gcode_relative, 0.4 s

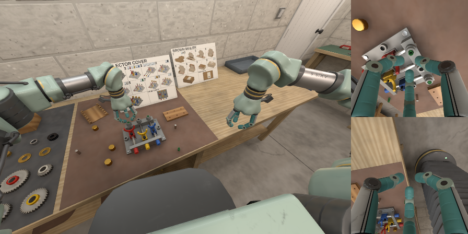R 371 -344 991, 0 0 -100, -88 47 0, 24, tips 0 -20 147, 17 10 147, -17 10 147. L 568 137 927, 0 0 -100, 98 22 0, 24, tips 0 20 147, 17 -10 147, -17 -10 147. Base. Head -12 46. Camera 105 -18 1377, 67 -15 -72, -21 -98 0

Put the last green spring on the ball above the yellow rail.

T1 G91 G1 X0.0 Y0.0 Z0.0 A0.0 B0.0 C0.0 S24.2
T2 G91 G1 X-65.0 Y-84.4 Z-3.5 A0.0 B0.0 C0.0 S24.1
